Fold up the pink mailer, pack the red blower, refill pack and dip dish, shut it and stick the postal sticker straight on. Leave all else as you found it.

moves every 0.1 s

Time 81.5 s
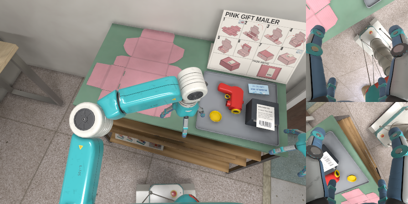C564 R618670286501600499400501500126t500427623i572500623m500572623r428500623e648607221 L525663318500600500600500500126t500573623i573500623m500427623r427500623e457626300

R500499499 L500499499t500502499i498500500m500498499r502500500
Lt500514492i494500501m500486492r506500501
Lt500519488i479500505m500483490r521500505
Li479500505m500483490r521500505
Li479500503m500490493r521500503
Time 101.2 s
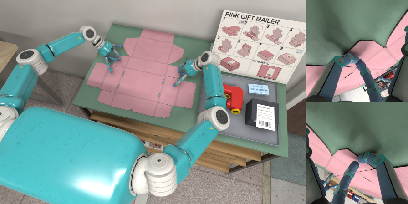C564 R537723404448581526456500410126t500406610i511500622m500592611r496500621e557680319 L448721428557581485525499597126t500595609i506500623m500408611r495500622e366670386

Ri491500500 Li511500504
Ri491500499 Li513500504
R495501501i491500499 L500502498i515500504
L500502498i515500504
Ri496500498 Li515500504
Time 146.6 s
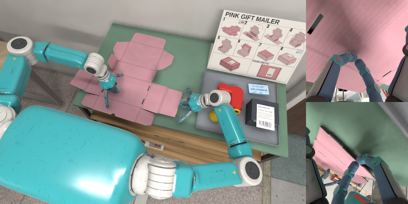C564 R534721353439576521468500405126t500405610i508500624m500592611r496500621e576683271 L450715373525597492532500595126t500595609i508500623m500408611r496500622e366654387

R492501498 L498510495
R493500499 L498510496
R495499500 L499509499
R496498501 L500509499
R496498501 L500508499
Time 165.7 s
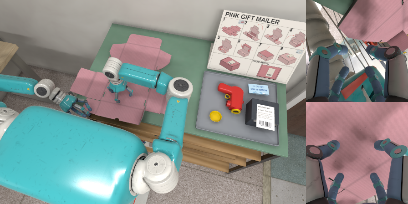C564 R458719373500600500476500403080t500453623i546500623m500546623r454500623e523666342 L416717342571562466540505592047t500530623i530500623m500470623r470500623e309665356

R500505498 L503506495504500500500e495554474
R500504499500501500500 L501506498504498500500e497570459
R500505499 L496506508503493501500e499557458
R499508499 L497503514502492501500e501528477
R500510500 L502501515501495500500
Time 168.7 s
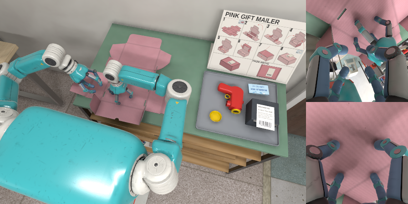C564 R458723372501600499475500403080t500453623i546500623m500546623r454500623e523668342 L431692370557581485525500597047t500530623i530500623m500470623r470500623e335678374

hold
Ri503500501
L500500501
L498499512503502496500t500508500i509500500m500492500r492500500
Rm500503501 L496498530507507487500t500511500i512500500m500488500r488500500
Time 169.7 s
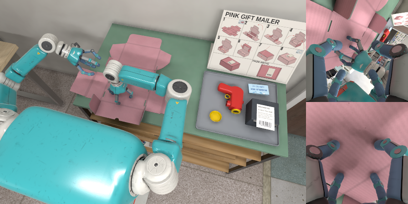C564 R458723372500600499475499403080t500453623i546500623m500546623r454500623e523668342 L428690398581557487537467587069t500541623i541500623m500459623r459500623e330688367

L504505548510509483500
L507507547510509484500
L509508546510508484500
Rm500503501 L510510545509507485500
L512511542508506487500
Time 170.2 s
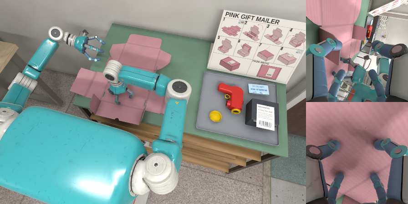C564 R458723372501600499475500403080t500453623i547500623m500547623r454500623e522668342 L432694423593532480536441572069t500541623i541500623m500459623r459500623e348693372

L514512537507505489500
Ri503500501 L519515530505504492500
Rr496500501 L523518522503502495500
L528519514502499498500
L529518507502497501500
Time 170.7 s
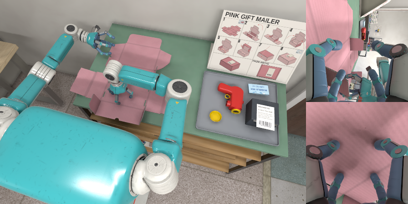C564 R458723372500600499475499403080t500453623i547500623m500547623r454500623e522668342 L444702437595520477531431565069t500541623i541500623m500459623r459500623e372685381

L530512499501498501500
L527504492500500500500
Ri504500502 L514498487502503499500
L501493482507506498500
Rm500504501r496500501 L496484477516511495500
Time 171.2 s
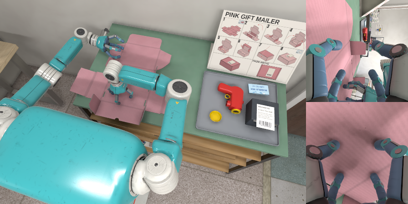C564 R458723372500600499475499403080t500453623i547500623m500547623r454500623e523668342 L454703432595521475532427560068t500541623i541500623m500460623r459500623e375688379

L495478470523515492500
L493477464526514490500m500496500e479521489
L490480460527510490500m500494500e474527483
L489485459526508490500
Rr495500502 L488491459524508489500m500492499
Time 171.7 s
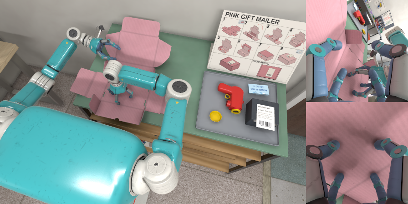C564 R458723372500600499475499403080t500453623i547500623m500547623r454500623e522668342 L450692416591522466528405515065t500541623i541500623m500463623r459500623e363697373

L488497460523506488500m500491499
L488503463522504487500m500490499
Rm500504501r494500501 L488508466520500486500m500488500
L490512470518497486500m500487500
L492515475516496488500m500486500
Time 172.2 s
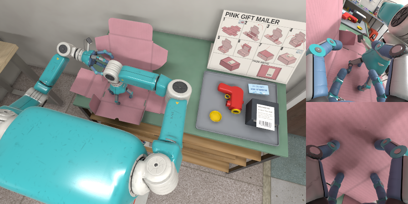C564 R458723372500600500475500403080t500453623i547500623m500547623r454500624e523668342 L444690394594515470504406466065t500541623i541500623m500463623r459500623e352711359

L494516481513496490500m500486499
Rr493500500 L495515487508497493500m500485499
L497514493503499496500
L499511499m500484498
L500510500
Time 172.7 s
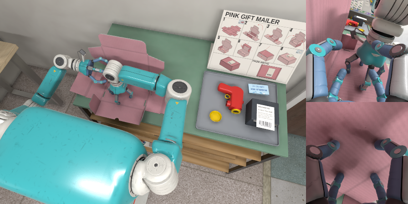C564 R458723372500600500475500403080t500453623i547500623m500547623r454500624e523668342 L442693387597510477497413450066t500541623i541500623m500462623r459500623e349718349

Rr493500500 Lm500483498
hold
Lm500482498
hold
R500508499501500501500t500505500i497500501m500497501r502500500 Lm500482498
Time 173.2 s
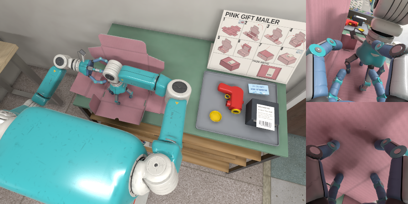C564 R458723372500600499475500403080t500453623i547500623m500547623r452500623e522668342 L442693387597510476497414449067t500541623i541500623m500461623r459500623e349718349

R496490496502501504500t500512500i489500500m500489500r511500500 Lm500481498
R491472489504503510500t500512500m500488500
R485471472508506520500t500512499i488500499m500488499r512500499
R480484456510509527500t500506500i494500500m500494500r510500500 Lm500481498
R479491449511510531500t500504500i495500500m500494500r505500500 Lm500481497
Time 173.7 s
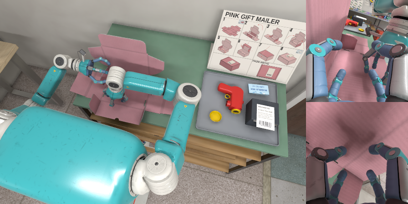C564 R451714361475596511466502406053t500468623i535500623m500534623r465500623e533672338 L442693387597510476497414449068t500541623i541500623m500460623r459500623e349718349

R478493449511510531500i496500500r505500500 Lm500481497
R479500451510510529500t500504499i494500499m500494499r504500499
R482509459509509525500t500508498i489500497m500489497r510500497 Lm500480497
R489522477507506516500t500499500i499500500m500499500r501500500
R496530495505504507500t500497501m500503501
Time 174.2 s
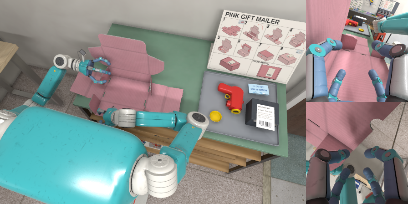C564 R441715339439572532452498413038t500474622i526500622m500526622r473500622e542699318 L442693387597510476497414449069t500541623i541500623m500459623r459500623e349718349

R502520512
R505504520
R504490516499500498500m500501500
R501483509498501496500e495483520
R500478508497504494500
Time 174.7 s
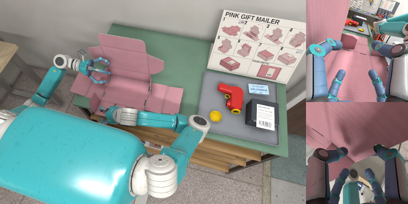C564 R442719344439571536449500414047t500470623i532500623m500530623r470500623e543698318 L442693387597510476497414449069t500541623i541500623m500458623r459500623e349718349

R501475511496508493500
R502474515496510494500i495500499
R504475519497511495500
R506477524498511497500i492500499
R507480526499510499500i491500498
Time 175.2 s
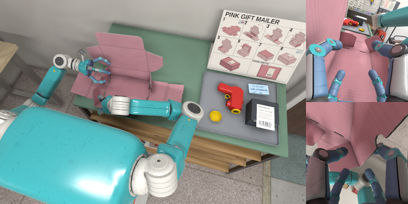C564 R443707351453579540436500423047t500470623i535500624m500530623r470500623e535689329 L441693387597511477497414449070t500541623i541500623m500458623r459500623e348717349

R506486525500506500500i490500498e501487507
R505491524i490500498
R505494520i491500498
R504497515i491500498 L500512501498501499500m500483497
L498514499505502497500
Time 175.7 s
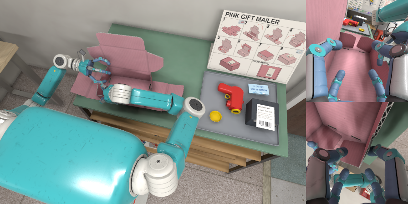C564 R446702362456579542430499428047t500470623i531500623m500530623r470500623e536685331 L442693387597511476497414449070t500541623i541500623m500458623r459500623e349718349

L497516499511502496500
R500499503 L497517498513502495500m500482498
L498517499511502495500
L499516500505501497500
Ri499500500 L500515502501501499500r496500500e506507491
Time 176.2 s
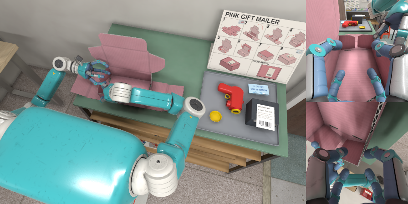C564 R446702363456579543430500428047t500470623i525500622m500530623r470500623e536684331 L440695385597510476490430429070t500541623i541500623m500457623r463500623e348719346

Ri504500501 L501514502r492500500e507506492
Ri506500501 Lr490500500e505506493
Ri505500501 Lm500484498r489500499
Lr488500499
Lr486500499
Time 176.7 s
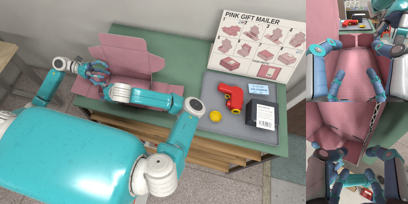C564 R446702363456579543430500428047t500470623i529500623m500530623r470500623e536684331 L440695385596512476490432428071t500541623i541500623m500457623r465500623e349720346

Lm500485498r485500499
Lr485500499
Lr484500499
R501500502 Lm500486498r485500499
R501500503 Lr485500499
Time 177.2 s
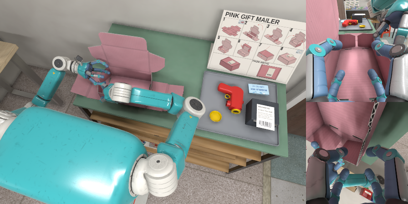C564 R446702363456579543430500428047t500470623i530500623m500530623r470500623e537684331 L440695385596512476490432428071t500541623i541500623m500457623r461500623e349720346

Lr485500499
Lm500487498r485500499
Lr485500499
Lr485500499
L503514500m500487498
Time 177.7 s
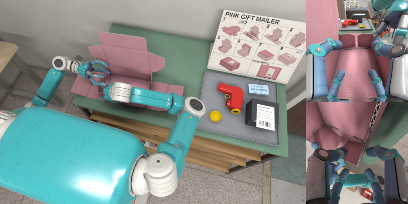C564 R446702363456579543430500428047t500470623i530500623m500530623r470500623e537684331 L440695386596512476490431428070t500541623i541500623m500458623r459500623e349720347

L504512499498500498500
R510492495500498499500 L504512499r485500498
R525480486500495499500 Lm500488499
R541478485499490499500 Lr487500498
R553484492499486498500
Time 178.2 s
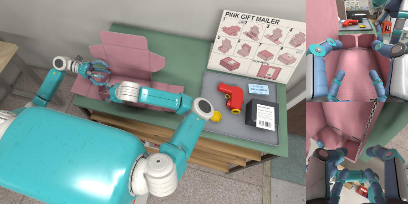C564 R456696359454579539436501423047t500470623i530500623m500530623r470500623e546681327 L440695385596512476490432427071t500541623i541500623m500457623r457500623e349720347

R559489499499484498500
R560491501498484498500 Lm500489499r488500499
R560495502496488499500 Lm500490499
R560501504494494501500
R559508506491502502500 Lm500491499r489500499
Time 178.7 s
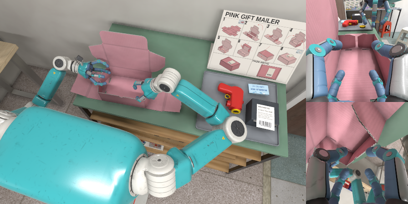C564 R489692359447582523455496411047t500470623i530500623m500530623r470500623e569674304 L440695385596512476490432427071t500541623i541500623m500457623r457500623e349720347

R557514508488509503500
R557517509486514504500 Lr490500499
R556519509485516504500 Lm500491499
R556521509485516503500
R555521510486516503500 Lm500491499
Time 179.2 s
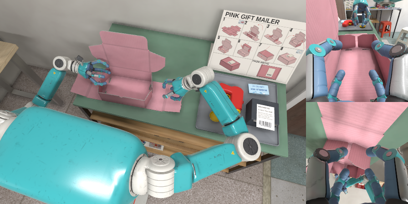C564 R517701362446583516438474426047t500470623i530500623m500530623r470500623e576673290 L441695385596512476490432427070t500541623i541500623m500457623r457500623e349720347

R549529508488513503500 Lm500491499
R538541504491509502500 Lm500491499r490500499
R523535502495505501500
R509515501 Lm500491499
hold
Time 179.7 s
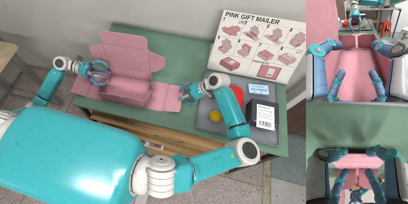C564 R538717364445583512428460443047t500470623i530500623m500530623r470500623e576677287 L441695385596512476490432427069t500541623i541500623m500458623r458500623e349720347

Lr490500498
R500500501
hold
R498501501 Lr489500499
R493507499
R487512499
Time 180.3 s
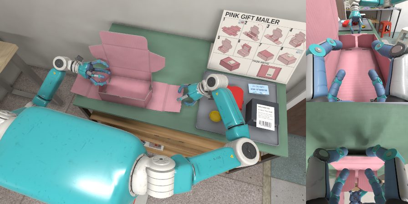C564 R536718364445583512428461443047t500470623i530500623m500530623r470500623e576677287 L441695385596512476490432427069t500541623i541500623m500459623r459500623e349720347

R478509502 Lr488500499
R473501505500500503500
R482491505502500513500
R493482503505500521500
R495471501505500521500 Lm500490499r487500500
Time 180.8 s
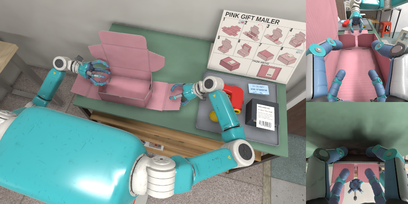C564 R526715365429569515437449441047t500470624i530500623m500530623r470500623e574682287 L441695385596512476490432427069t500541623i541500623m500459623r459500623e349720346

R490462502504500518500
R483456504503500515500t500500499
R476454506503500514500
R467457508503499512500
R459462509502499510500t500501500
